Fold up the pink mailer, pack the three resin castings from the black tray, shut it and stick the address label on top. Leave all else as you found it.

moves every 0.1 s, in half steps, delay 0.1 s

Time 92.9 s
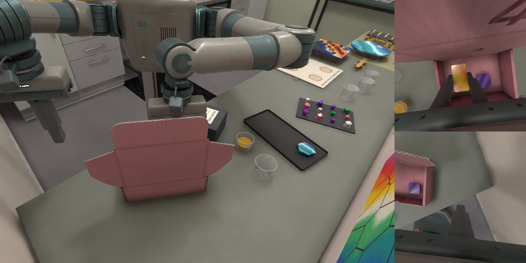C543 R424598344500600501402500479000e357545394 L495619347503598483402500480037e567556400

L501596503
L499570504
L501538503
L501518503500500500512
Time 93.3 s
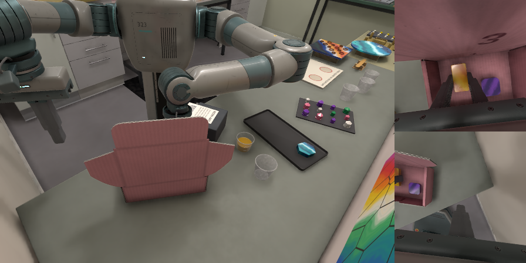C543 R424599343500600501402500479000e357545394 L495634347503598483402500480037e568565400

hold
hold
hold
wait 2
L502454501
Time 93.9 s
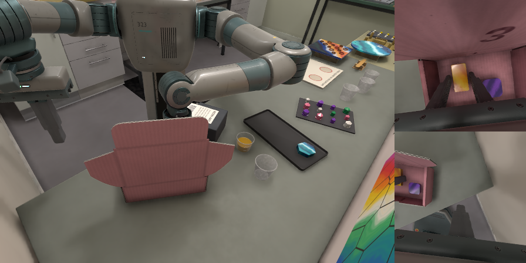C543 R424598344500600501402500479000e357545394 L495635347503598483402500480049e568567399

L502408501
L505368503
L515360510
L541378525
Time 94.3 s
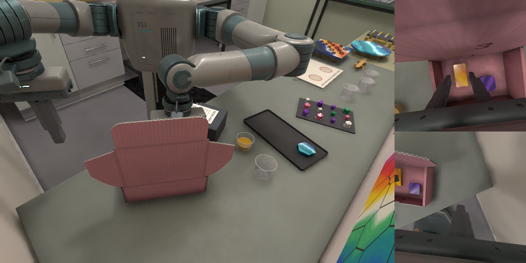C543 R424598344500600501402500479000e357545394 L495622347503598483402500480049e567561400

L574404540500502500500e561448541
L605434551500504500500
L623456557500508500500
L635476554500510500500
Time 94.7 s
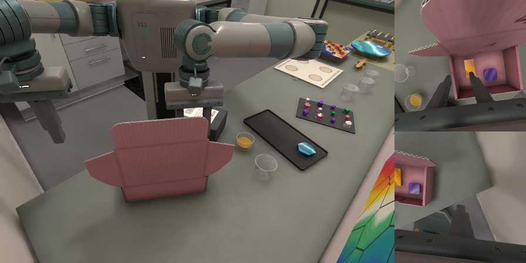C543 R424599344500600501402500479000e357545394 L506608352503598482402500481049e575552406

L639488548501512498500
L642494543501512498500
L642498540503514499500
L643498541503514499500e596520594
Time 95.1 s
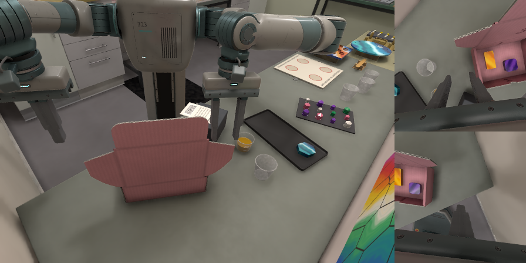C543 R424598344500600501402500479000e357545394 L528606360502598482401500487049e593553418

L643498541500514500540e588520595
L643498541500512500540e583520599
L642498540500512500528e576522599
L642498540501512498500e568522599
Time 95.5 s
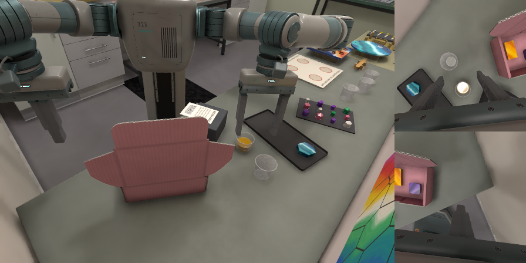C543 R424598344500600501402500479000e357545394 L550606366500598482400499495089e608556434

L641498537501512498500e559518595
L643498538501512498500
L643498538501512498500
L642500540498512499500
